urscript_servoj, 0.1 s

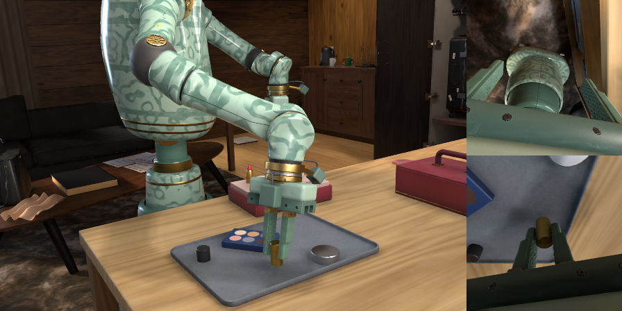R joints -7 63 -2 69 79 -85 -39, 255 -675 46, -16 -21 -97, 76 -65 2, 21. L joints 58 18 -86 104 90 -112 121, 347 23 114, 0 0 -100, 0 -100 0, 110. Torso joints 372. Base. Camera 185 -1395 394, 1 97 -24, 100 -2 -5
servoj([-0.1277, 1.1002, -0.0427, 1.1991, 1.3812, -1.4837, -0.6772]) # right
rq_move(207) # right
servoj([1.0087, 0.3075, -1.4953, 1.8218, 1.5674, -1.9465, 2.1159]) # left
rq_move(0) # left
set_torso([0.372])
set_base([0.000, 0.000, 0.0000])

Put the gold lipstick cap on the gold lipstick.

servoj([-0.2670, 1.1493, 0.0090, 1.4169, 1.4536, -1.5662, -0.3756]) # right
rq_move(255) # right
servoj([1.0113, 0.3079, -1.4952, 1.8247, 1.5705, -1.9488, 2.1191]) # left
set_torso([0.371])
